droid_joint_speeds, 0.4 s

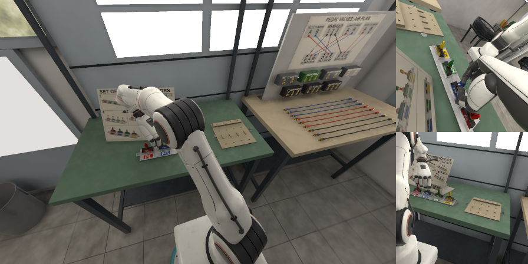R joints -24 36 74 -59 135 117, 554 163 914, 1 -1 -100, -80 -60 0, 0, tips 25 52 154, 27 81 156, 9 64 89, -14 61 79, -31 60 72. Torso joints 422. Base. Camera 20 134 1492, 68 -21 -70, -30 -95 0

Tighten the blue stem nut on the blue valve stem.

[0.32, 0.07, -0.12, 0.80, -0.03, 1.26, 1.00, 0.002, -0.006, 0.005, 0.000, 0.006, 0.002, 0.000, 0.000, 0.000, 0.000, 0.000, 0.000, 0.000, 0.000, 0.000, 0.000, 0.000, 0.000, 0.000]
